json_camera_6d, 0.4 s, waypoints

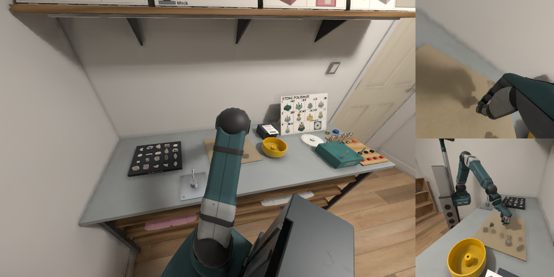R 165 33 971, 4 78 62, 20 -62 76, 0, tips 15 40 124, 17 51 126, 6 43 70. Base. Head -51 39. Camera 1443, 0 -78 -63
{"arm": {"position": [0.165, 0.033, 0.971], "rotation": [-0.979, -0.092, 0.184, 0.201, -0.615, 0.762], "gripper": 0.000, "thumb": [0.015, 0.040, 0.124], "index": [0.017, 0.051, 0.126], "middle": [0.006, 0.043, 0.070]}, "base": [0.000, 0.000, 0.000], "head": [-0.891, 0.681]}

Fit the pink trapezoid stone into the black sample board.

{"arm": {"position": [0.161, 0.028, 0.974], "rotation": [-0.941, 0.330, 0.080, -0.154, -0.623, 0.767], "gripper": 0.001, "thumb": [0.015, 0.044, 0.124], "index": [0.017, 0.049, 0.125], "middle": [0.006, 0.043, 0.071]}, "base": [0.000, 0.000, 0.000], "head": [-0.890, 0.681]}
